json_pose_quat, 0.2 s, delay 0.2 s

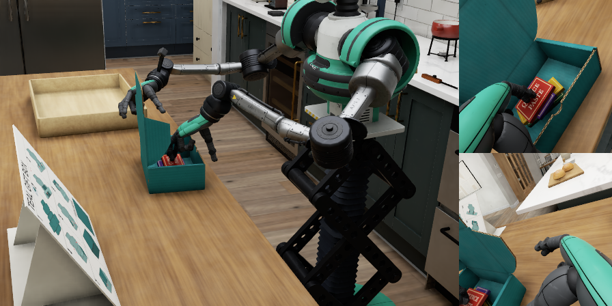R 566 -230 972, -1 88 -47, 100 1 0, 96, tips 15 -12 123, 24 106 124, 6 106 125, -10 40 66, -21 39 60. L 474 26 918, -5 3 -100, -87 49 5, 96, tips 15 12 123, 24 -106 124, 7 -106 125, -10 -40 66, -22 -40 59. Base. Camera 844 1466 1552, -29 -88 -39, -95 30 2
{"right": {"position": [0.566, -0.230, 0.972], "rotation": [0.364, -0.605, -0.609, -0.361], "gripper": 0.096, "thumb": [0.015, -0.012, 0.123], "index": [0.024, 0.106, 0.124], "middle": [0.006, 0.106, 0.125], "ring": [-0.010, 0.040, 0.066], "little": [-0.021, 0.039, 0.060]}, "left": {"position": [0.474, 0.026, 0.918], "rotation": [0.014, 0.505, -0.863, -0.023], "gripper": 0.096, "thumb": [0.015, 0.012, 0.123], "index": [0.024, -0.106, 0.124], "middle": [0.007, -0.106, 0.125], "ring": [-0.010, -0.040, 0.066], "little": [-0.022, -0.040, 0.059]}, "base": [0.000, 0.000, 0.000]}

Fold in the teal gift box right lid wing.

{"right": {"middle": [0.006, 0.107, 0.126], "ring": [-0.010, 0.040, 0.065]}, "left": {"position": [0.474, 0.026, 0.902], "rotation": [0.014, 0.505, -0.863, -0.022], "thumb": [0.015, 0.012, 0.124], "index": [0.024, -0.106, 0.125]}}
